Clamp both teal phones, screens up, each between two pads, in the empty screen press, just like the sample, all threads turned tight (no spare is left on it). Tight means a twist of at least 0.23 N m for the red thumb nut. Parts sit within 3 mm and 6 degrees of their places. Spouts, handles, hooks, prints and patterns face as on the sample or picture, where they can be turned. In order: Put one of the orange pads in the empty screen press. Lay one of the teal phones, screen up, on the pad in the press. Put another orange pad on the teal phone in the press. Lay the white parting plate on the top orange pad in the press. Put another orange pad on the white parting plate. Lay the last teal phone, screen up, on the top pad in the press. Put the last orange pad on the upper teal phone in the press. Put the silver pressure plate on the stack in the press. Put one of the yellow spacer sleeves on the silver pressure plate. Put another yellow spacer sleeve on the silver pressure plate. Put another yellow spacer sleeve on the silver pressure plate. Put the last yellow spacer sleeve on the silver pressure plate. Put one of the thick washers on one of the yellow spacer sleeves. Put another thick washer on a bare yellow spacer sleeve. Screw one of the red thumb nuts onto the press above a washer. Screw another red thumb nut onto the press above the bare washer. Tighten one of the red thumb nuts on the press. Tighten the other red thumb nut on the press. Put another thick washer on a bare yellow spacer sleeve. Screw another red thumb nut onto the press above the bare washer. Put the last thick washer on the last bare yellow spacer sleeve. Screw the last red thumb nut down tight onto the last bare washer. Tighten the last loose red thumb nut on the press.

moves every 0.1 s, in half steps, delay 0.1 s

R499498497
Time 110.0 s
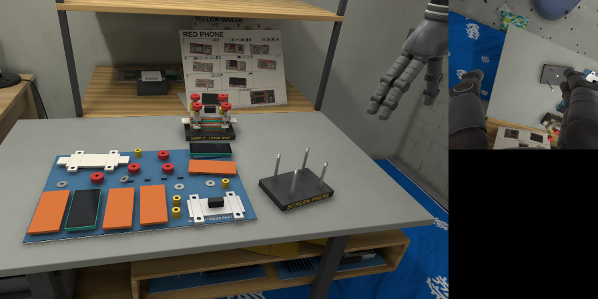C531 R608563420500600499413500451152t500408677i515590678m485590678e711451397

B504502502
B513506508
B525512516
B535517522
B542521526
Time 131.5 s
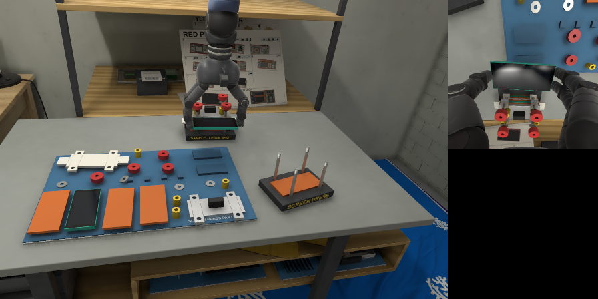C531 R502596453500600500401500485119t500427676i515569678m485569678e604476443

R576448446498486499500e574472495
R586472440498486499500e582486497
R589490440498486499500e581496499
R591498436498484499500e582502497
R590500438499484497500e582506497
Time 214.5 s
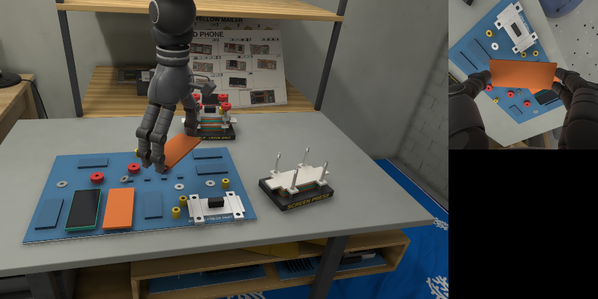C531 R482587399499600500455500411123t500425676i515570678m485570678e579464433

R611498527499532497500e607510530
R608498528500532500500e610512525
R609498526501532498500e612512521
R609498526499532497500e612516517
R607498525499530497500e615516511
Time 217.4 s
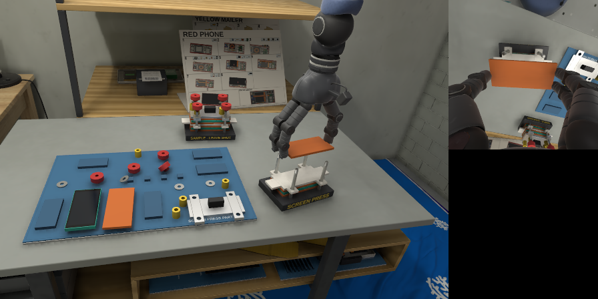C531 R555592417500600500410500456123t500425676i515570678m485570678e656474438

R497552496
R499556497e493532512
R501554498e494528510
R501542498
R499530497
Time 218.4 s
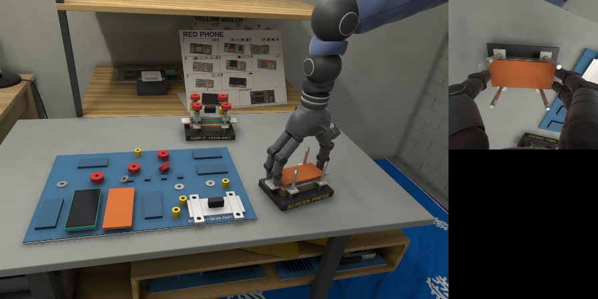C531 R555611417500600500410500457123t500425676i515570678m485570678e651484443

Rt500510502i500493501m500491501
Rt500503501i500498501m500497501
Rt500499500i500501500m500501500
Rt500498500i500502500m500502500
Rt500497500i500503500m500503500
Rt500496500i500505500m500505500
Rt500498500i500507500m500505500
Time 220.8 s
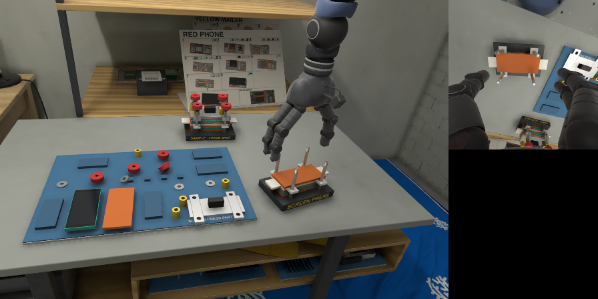C531 R550590416500600500410500457135t500421676i515577678m485578678e650472439

R388494467500474500500e381480507
R388496467500470500500e383484504
R390496466499468502500e386490498
R390498466501466503500e389490493
R390498466501464503500
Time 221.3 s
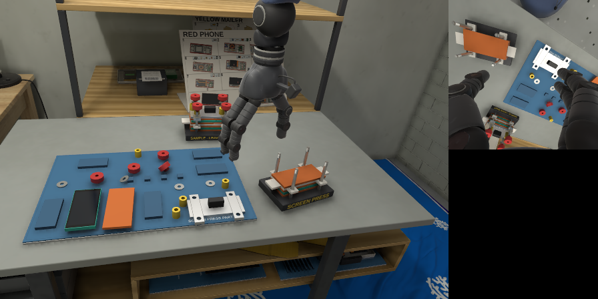C531 R523587409501600500422501438135t500421676i515577678m485578678e619465440

R388498467500462500500
R390498468500460500500
R390498468501458503500e397494475
R392498467501458503500
R392498467501460503500
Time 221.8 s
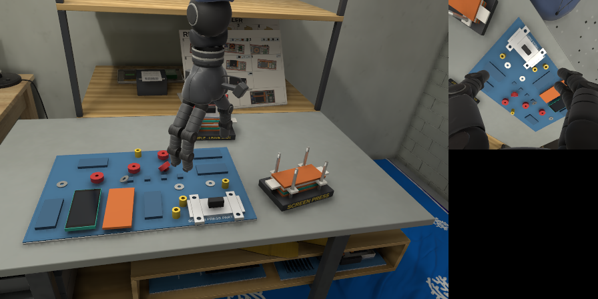C531 R493588401501600500449500414135t500421676i515577678m485578678e588463435

R390506466501460503500e399504464
R391514469501460503500
R394524468502460501500
R396536469500462500500
R400548470501464503500e403532457
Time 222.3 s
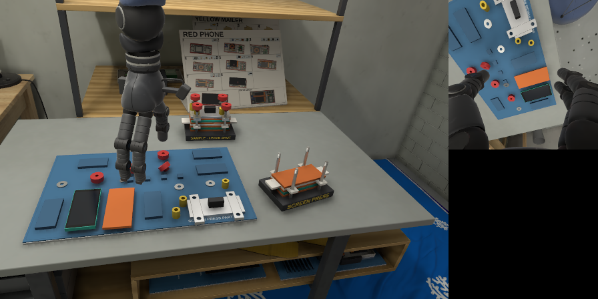C531 R465591393501600500483500401135t500421676i515577678m485578678e560463424

R405556472501466503500
R417560477501470503500
R425560479501474503500
R439554482501480503500
R451542484502486501500
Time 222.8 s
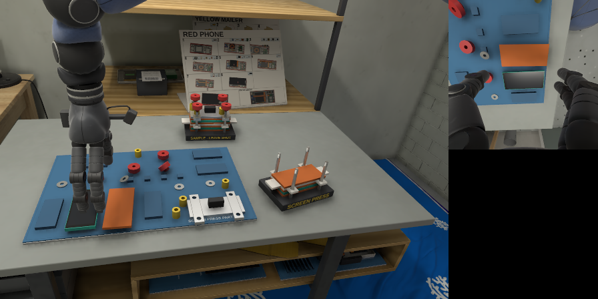C531 R441605387501600499513499401135t500421676i515577678m485578678e537473413

R469528490502492501500
R481514494501494503500
R493506496
R498500499
hold
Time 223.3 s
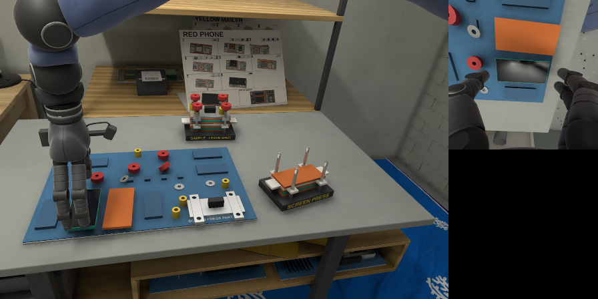C531 R433613384500600500522499402135t500421676i515577678m485578678e529479409

hold
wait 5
R501500498
hold
hold
hold
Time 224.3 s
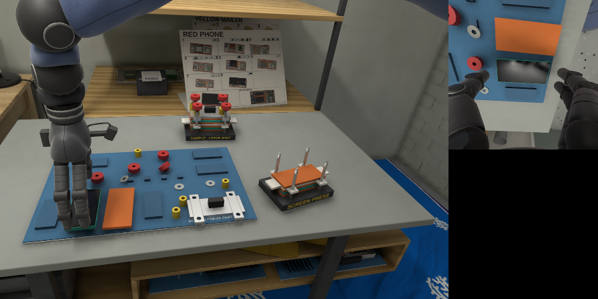C531 R433613385500600500521500402135t500421676i515577678m485578678e529479409

R502508497e491506495
R502520497
R501530498
R501530498
R499522497
R499514497
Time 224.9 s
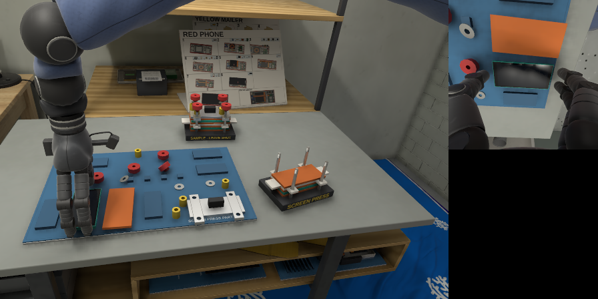C531 R433619385500600499521499402135t500421676i515577678m485578678e528482409

hold
hold
R501498498
hold
Rt500505500i500496500m500496500
Rm500495500
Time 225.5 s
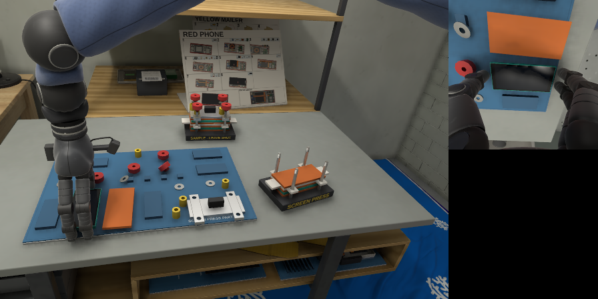C531 R433621385500600500521500402135t500421676i515577678m485578678e528483410

Rt500505500i500496500m500495500
Ri500496500m500495500
Rt500502500i500495500m500495500
Rt500502500i500495500m500495500
Rt500498500i500495500m500501500
Rt500502501i500499500m500498500
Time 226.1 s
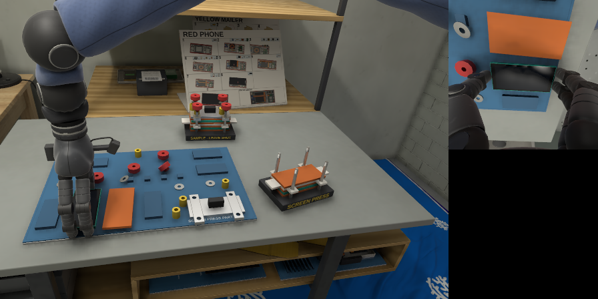C531 R433621385500600500521500402122t500426676i515570678m485570678e528483410

Rt500508502i500496501m500494501
Rt500514502i500493501m500490501
R499498497i500491501m500490501
Rt500514501i500490501m500488501
Ri500489501
hold
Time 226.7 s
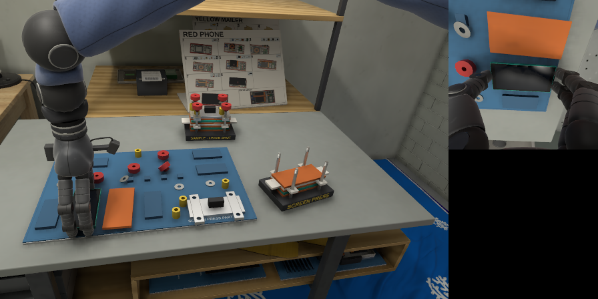C531 R433621385500600500521500402119t500428677i515569678m485569678e528483409

hold
R499492497
R499482497
R501462498
R501442498
R503416499e512450491
R508400498501502498500e519438490
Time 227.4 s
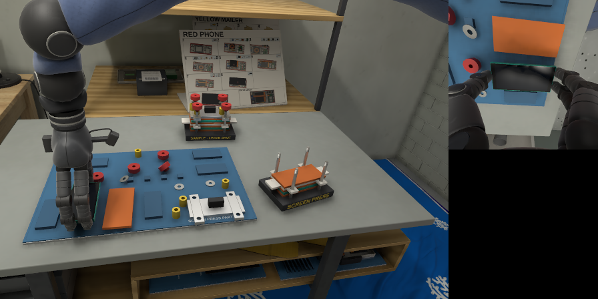C531 R433614385500600500521500402119t500428677i515569678m485569678e529479410

R524396502501510498500e535440503
R544404508500518500500e553448520
R568428517500524500500e567460535
R589448522500528500500e580470545
R603472525499530497500e587486553
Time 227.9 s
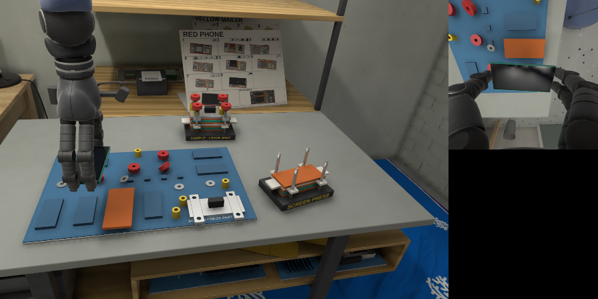C531 R442591387499600500510500401119t500428677i515569678m485569678e542464413

R607488525499532497500e589498554
R605498524499532497500e589506554
R605500524498534499500e591506551
R605498524498536499500
R607498525499536497500
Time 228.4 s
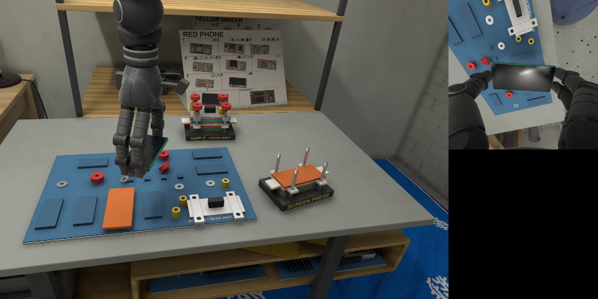C531 R469587394499600500481500402119t500428677i515569678m485569678e566461426

R607498525499536497500
R605498524501538498500e601506533
R605498524501538498500e601506529
R605498524499536497500e603508525
R604498526498536499500e606514523
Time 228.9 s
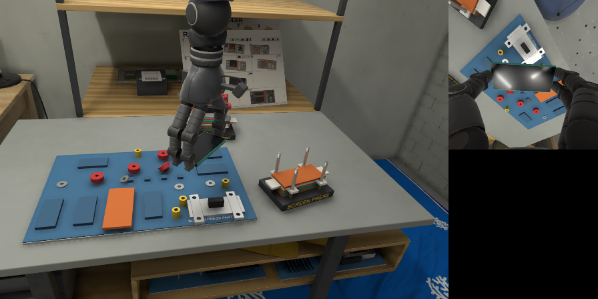C531 R497587401499600500449500414119t500428677i515569678m485569678e593463436

R604498526500536500500e611514518
R605498524501534498500e610518516
R605498524499534497500e611516509
R605502524499532497500e616516505
R603504525501530498500e614522502
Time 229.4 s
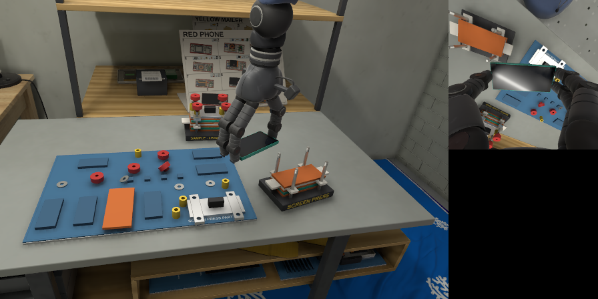C531 R525587408499600500425500434119t500428677i515569678m485569678e623466440

R599508523501526498500e608528499
R591510521499522497500e601528495
R575510517499518497500e584528494
R557508513501512498500e567524494
R537504507501508498500e544516495
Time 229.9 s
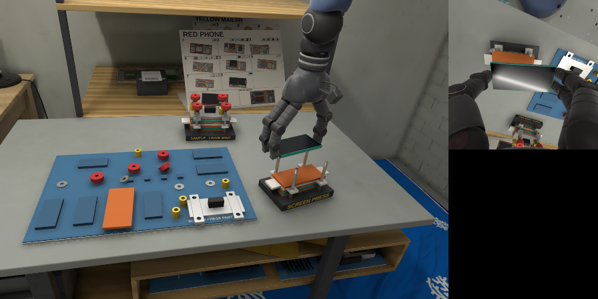C531 R550590414500600500412500453119t500428677i515569678m485569678e650472439

R521502503e527510497
R509498500
hold
hold
hold
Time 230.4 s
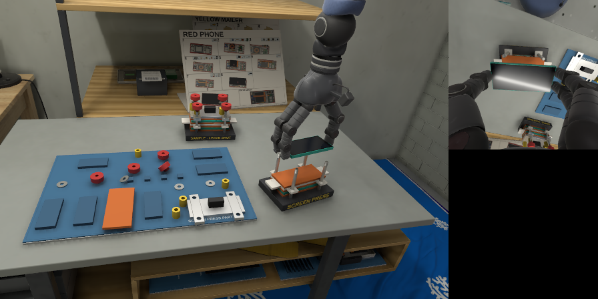C531 R556591416500600500410500456119t500428677i515569678m485569678e656474438

hold
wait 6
R500508496500502500500
R500524496
R499542497
R498552499
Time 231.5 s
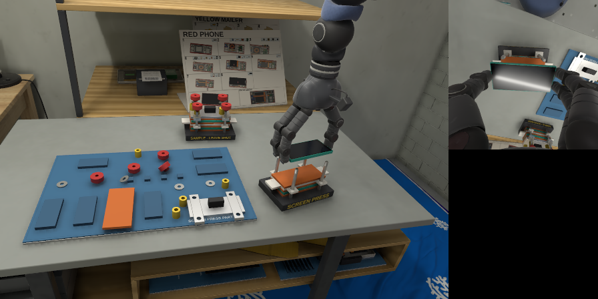C531 R556595416501600500410500457119t500428677i515569678m485569678e655475439

R499556497e493532512
R500552496e494528510
R500542496e498526508
R502528497e502522505
R502518497
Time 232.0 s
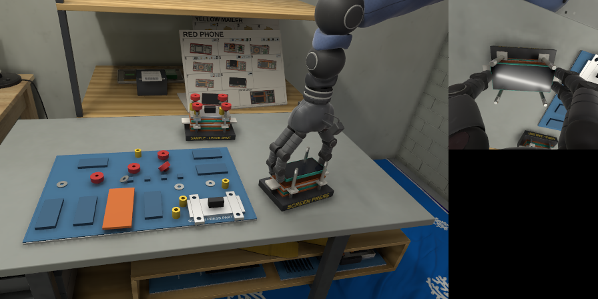C531 R556609416501600500410500457119t500428677i515569678m485569678e652482442

R499510497
hold
R499500497
R499498497
hold
Rt500509501i500492501m500491501
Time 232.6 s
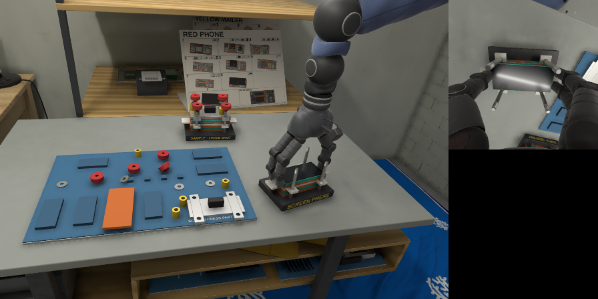C531 R556611416500600500410500457119t500428677i515569678m485569678e651484442

Rt500503500i500497500m500497500
Rt500499500i500501500m500501500
Rt500498500i500502500m500502500
Rt500497500i500504500m500504500
Rt500497500i500504500m500504500
Rt500494500i500508500m500508500
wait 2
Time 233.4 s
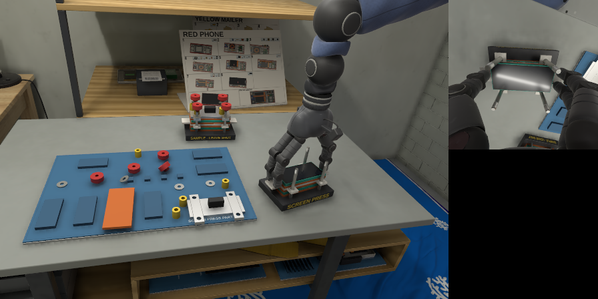C531 R556611416500600500410500457134t500420676i515577678m485577678e651484443

hold
hold
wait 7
R499484497
R499468497
R499440497
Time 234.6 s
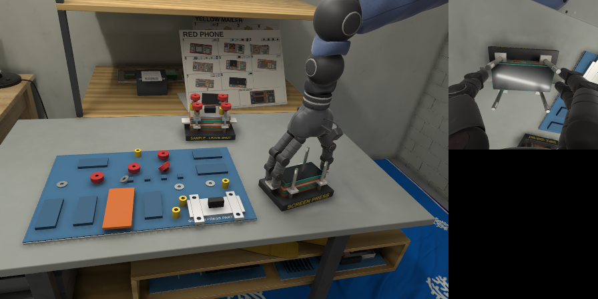C531 R556610416500600500410500457138t500418676i515579678m485579678e652484442

R497418496e519460483
R480406491e504448484
R458410486e475446488
R428438478501492498500e431456500
R404470472500480500500e400468506
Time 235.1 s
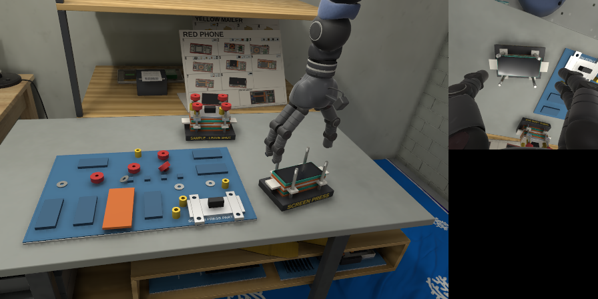C531 R552591415500600500410500457138t500418676i515579678m485579678e651472439

R390492466500472500500e385478509
R392498467500468500500e385486505
R393496466500464500500e387490501
R395496467499462502500e395492496
R393498466499460502500e389494491
